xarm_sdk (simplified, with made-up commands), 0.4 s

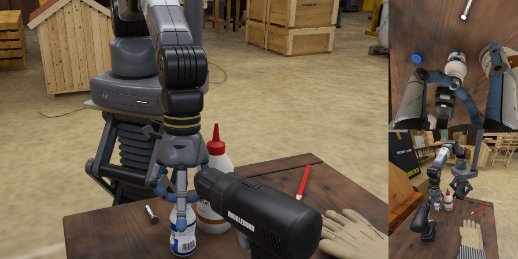R 440 352 101, 12 5 -99, -41 91 0, 12, tips 0 -13 110, 79 0 120, 0 13 110, -87 0 116. Camera 935 594 466, -84 -37 -39, -41 91 0
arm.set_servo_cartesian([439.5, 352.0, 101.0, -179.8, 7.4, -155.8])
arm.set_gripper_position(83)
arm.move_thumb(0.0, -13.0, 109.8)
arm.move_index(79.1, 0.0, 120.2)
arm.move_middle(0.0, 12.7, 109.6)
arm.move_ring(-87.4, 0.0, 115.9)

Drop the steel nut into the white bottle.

arm.set_servo_cartesian([438.8, 350.9, 99.2, -179.8, 7.4, -155.8])
arm.set_gripper_position(100)
arm.move_thumb(0.0, -15.0, 109.6)
arm.move_index(78.8, 0.0, 120.4)
arm.move_middle(0.0, 14.8, 109.5)
arm.move_ring(-87.2, 0.0, 116.3)
